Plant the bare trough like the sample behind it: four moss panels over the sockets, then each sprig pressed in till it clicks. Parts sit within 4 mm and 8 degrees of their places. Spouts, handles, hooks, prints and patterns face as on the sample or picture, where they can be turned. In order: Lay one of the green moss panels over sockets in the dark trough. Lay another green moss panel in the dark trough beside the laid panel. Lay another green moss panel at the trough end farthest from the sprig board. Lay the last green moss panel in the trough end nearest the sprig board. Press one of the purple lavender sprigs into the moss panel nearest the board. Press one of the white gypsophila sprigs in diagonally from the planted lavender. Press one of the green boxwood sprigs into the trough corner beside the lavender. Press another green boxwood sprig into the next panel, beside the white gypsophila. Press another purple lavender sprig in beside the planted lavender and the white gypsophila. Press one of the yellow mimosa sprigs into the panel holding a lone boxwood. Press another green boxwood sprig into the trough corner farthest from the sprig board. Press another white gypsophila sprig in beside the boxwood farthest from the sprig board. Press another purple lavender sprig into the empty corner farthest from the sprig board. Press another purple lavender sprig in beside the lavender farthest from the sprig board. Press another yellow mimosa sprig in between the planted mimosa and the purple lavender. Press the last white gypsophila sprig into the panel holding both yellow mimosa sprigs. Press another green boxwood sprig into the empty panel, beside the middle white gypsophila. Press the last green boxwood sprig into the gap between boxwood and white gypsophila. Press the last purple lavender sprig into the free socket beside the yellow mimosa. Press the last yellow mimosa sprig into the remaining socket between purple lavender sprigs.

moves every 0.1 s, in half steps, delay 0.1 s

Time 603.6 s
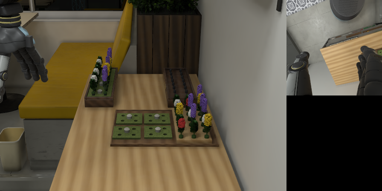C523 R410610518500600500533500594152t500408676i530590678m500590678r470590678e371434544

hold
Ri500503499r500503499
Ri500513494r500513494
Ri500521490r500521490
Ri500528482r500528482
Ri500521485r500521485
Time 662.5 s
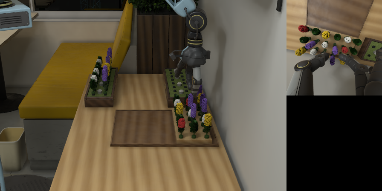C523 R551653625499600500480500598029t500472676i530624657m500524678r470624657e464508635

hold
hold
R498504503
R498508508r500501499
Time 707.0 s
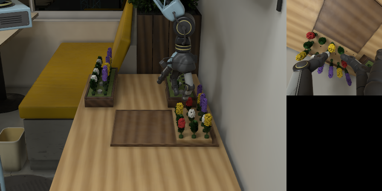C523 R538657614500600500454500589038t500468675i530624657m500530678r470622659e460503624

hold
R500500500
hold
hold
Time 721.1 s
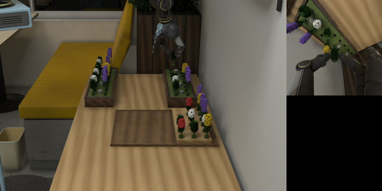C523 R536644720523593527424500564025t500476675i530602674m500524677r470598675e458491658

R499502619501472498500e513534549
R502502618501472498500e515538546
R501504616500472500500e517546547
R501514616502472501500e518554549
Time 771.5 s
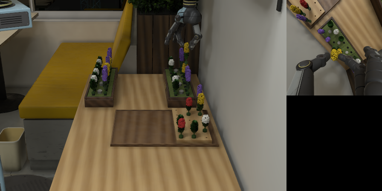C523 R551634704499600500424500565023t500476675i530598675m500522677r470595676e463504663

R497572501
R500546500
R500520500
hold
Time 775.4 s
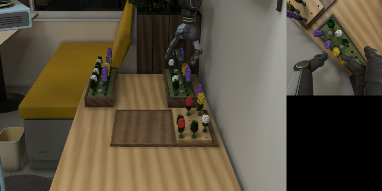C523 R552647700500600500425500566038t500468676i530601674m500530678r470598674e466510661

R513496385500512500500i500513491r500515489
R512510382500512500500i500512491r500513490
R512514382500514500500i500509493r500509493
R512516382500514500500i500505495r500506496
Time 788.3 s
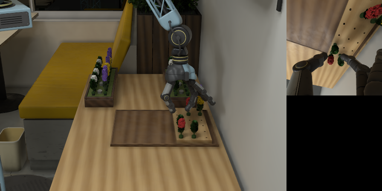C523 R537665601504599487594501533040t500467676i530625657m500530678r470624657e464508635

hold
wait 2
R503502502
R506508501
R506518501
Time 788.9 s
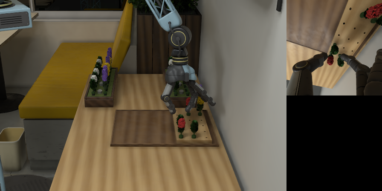C523 R538666601504599487594500533040t500467676i530625657m500530678r470624657e464509635

R503526499
R500530500
R498530499
R499526502
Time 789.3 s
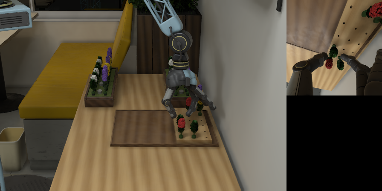C523 R539672601504599487594500533040t500467676i530625657m500530678r470624657e466514635

R500520500t500502500m500498500
R500512500t500505500m500494500
hold
Rt500505500m500494500
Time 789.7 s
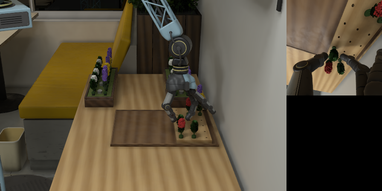C523 R538675601504599487594500533035t500469676i530625657m500527678r470624657e467516634

R500500500t500501500m500498500
Rt500503499i500498502m500493498r500498502
R500498500t500507498i500494505m500488496r500493506
R500488500t500509497i500493506m500485494
R501470503t500509497i500493506m500486495r500492506
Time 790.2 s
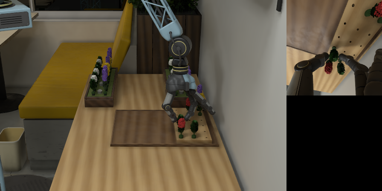C523 R538674601504599487594500533029t500471676i530620661m500524678r470620661e466516634

R500440509t500510497i500492506m500486495r500492506
R500414521i500492506m500487496r500492506
R498404540i500492506r500492505
R500408560i500492505r500492505
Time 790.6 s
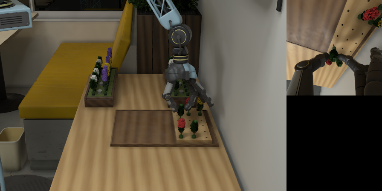C523 R538660605505599487594500533026t500473675i530612668m500522677r470611668e463504638

R501426583r500492505
R499444598499502502500i500497502r500492505
R497466611i500496502r500492505
R499480615i500495503r500494503
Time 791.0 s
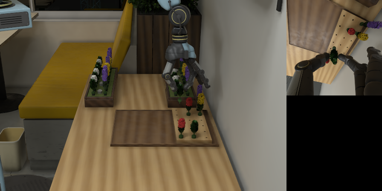C523 R538647623505599487594500533025t500474675i530606671m500522677r470601674e459493651

R499490615i500497502m500488496e493490581
R499492615i500497502
R499492619t500509498i500498501r500498501
R500492617i500500499r500497501
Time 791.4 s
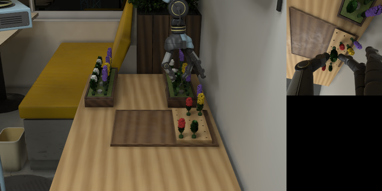C523 R538646646504599487595500533025t500474675i530601674m500522677r470597675e457491667

R499492615
R499492615i500499500
R498492616i500495502
R497492618
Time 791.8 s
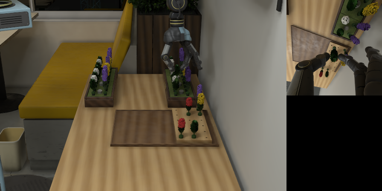C523 R538644670504599487594500533024t500474675i530600674m500522677r470594676e455491681

R498492616i500495502
R501492616
R501492616
R498492616
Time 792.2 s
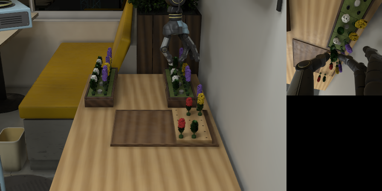C523 R537642693504599487595501533024t500474675i530596676m500522677r470594676e451493694

R498494616
R499502615
R499520610
R499538603
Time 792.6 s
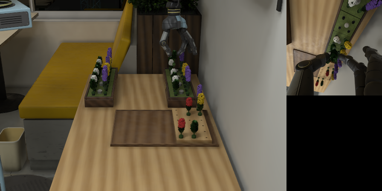C523 R537643716504599487594501533024t500474675i530596676m500522677r470594676e449498706

R500560581
R501572556
R500564528
R499544511
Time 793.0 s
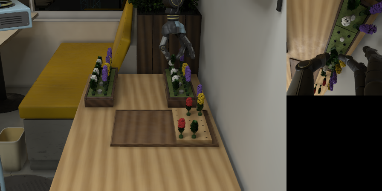C523 R537656729503599486594501533024t500474675i530596676m500522677r470594676e450511713

R499520502
hold
hold
hold
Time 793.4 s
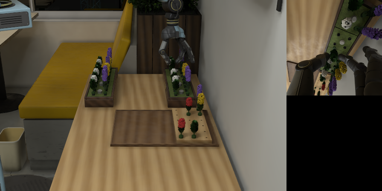C523 R537658729504599487594501533024t500474675i530596676m500522677r470594676e451513713

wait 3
R502506501498500499500
R503514502497500501500
R503524502
R502526501
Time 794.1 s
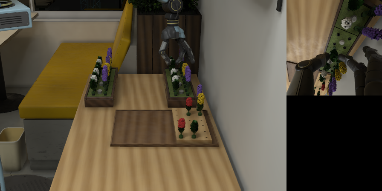C523 R537660730504599486594501533024t500474675i530596676m500522677r470594676e451514714

R500524500
R498522499
R500518500
R500516500
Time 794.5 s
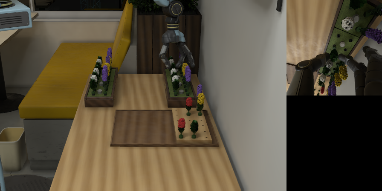C523 R537665730503599486594501533024t500474675i530596676m500522677r470594676e452519714

R500512500
R498512499
R500512500
R500514500
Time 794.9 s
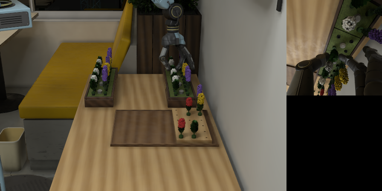C523 R537667730504599486594501533025t500474675i530596676m500523677r470594676e453520714

R500514500
hold
R500502500
R498496499
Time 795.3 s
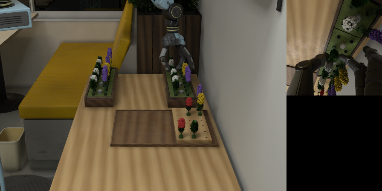C523 R537668730504599486594501533028t500473676i530596676m500524677r470594676e453521714

R500494500
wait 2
R500498500t500506498m500493498
R500500500t500501500m500499500
Rt500499500m500501500
R501498498
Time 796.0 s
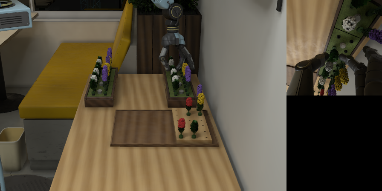C523 R537667730504599486594501533031t500471676i530596676m500525678r470594676e453520714

R501486498t500499500m500501500
R500470496
R500442488500498500500t500496500m500504500
R502422476500496500500i500502499r500502499
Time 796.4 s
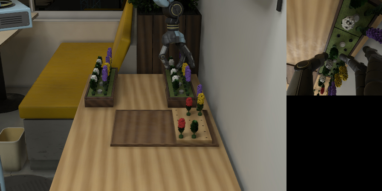C523 R537663729504599486594501533034t500469677i530596676m500526678r470594676e452518714

R505414450500492500500t500497500i500514492r500515492
R506424425500488500500t500499499i500517491m500502500r500520489
R508446405500484500500i500516490r500522486
R509468395499484502500t500501499i500514491r500516489
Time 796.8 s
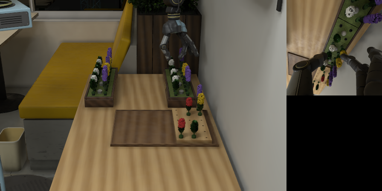C523 R538647716506599487591500540041t500467676i530611668m500530678r470612667e450501705

R511490389499482502500i500513490r500511491
R510498386499482502500r500507494
R509504383502482501500i500506495
R510502386502482501500r500505496
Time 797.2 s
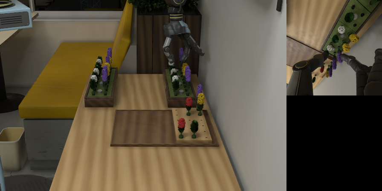C523 R541645693507599487586501552040t500467676i530623658m500531678r470621661e454496690

R511504384500482500500
R512504387500482500500e515492430
R510504386500482500500r500501499
R510502386500482500500
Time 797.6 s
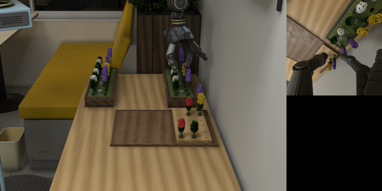C523 R543646670508599488578501562040t500467676i530625657m500531678r470625656e457494675

R511504384500482500500
R510504386500484500500
R512504387500484500500
R512502387501482498500
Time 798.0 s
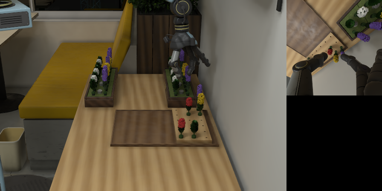C523 R545647650509599489571501570040t500467676i530625657m500531678r470625657e459494662

R510504386501482498500
R511504384500482500500
R510504386500482500500
R510504386502482501500
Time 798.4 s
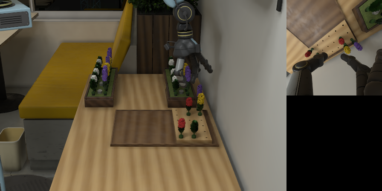C523 R547648627511599491561501579040t500467676i530625657m500531678r470625657e460495645

R510506386502482501500
R512510387500482500500
R511526391501484498500
R510540398501484498500
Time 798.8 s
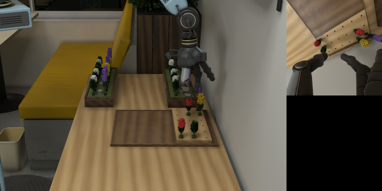C523 R550650602511599493550500587040t500467676i530625657m500531678r470625657e459502622

R506560416501488498500
R508570442500490500500
R502562471
R501542489498498499500
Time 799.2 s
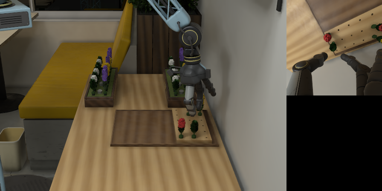C523 R551662589511599494544500590040t500467676i530625657m500531678r470625657e460512612

R499518497
hold
hold
R500500500
hold
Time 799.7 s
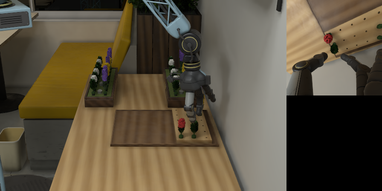C523 R551665588512599494543500590040t500467676i530625657m500531678r470625657e461517611

hold
R497512501
R496524502
R496536502
R499538502
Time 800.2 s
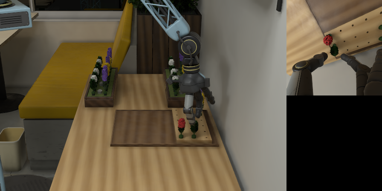C523 R551670588512599494543501590040t500467676i530625657m500531678r470625657e462520611

R500532500
R500524500t500501500m500498500
R500512500t500504500m500495500
hold
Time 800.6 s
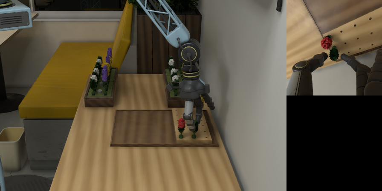C523 R551675588512599494543501590039t500467676i530625657m500530678r470625657e462523611

Rt500504500m500495500
R500500500t500504500m500499500
Rt500502499i500499501m500494498r500499501
R500498500t500505498i500495505m500489496r500495504
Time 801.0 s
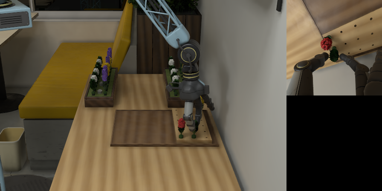C523 R551675588512599494543500590033t500471676i530625657m500527679r470625657e463524611

R499486502t500508497i500493506m500484494r500493506
R500468504i500492506m500486496r500493506
R499440511501496498500t500509498i500490507r500492506
R498416524500494500500i500493505r500492506
